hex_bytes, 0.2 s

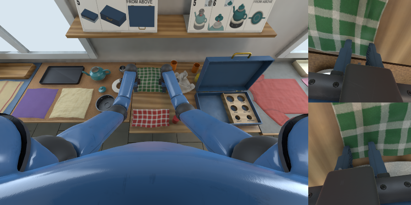R 80 771 520, 0 100 0, 1 0 100, 32. L -150 771 522, 0 100 0, 0 0 -100, 30. Base. Head 0 63. Camera 784, 0 89 46, 100 0 0

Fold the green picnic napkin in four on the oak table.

800800800800800800B6B80380180D800800800B78800800800800800
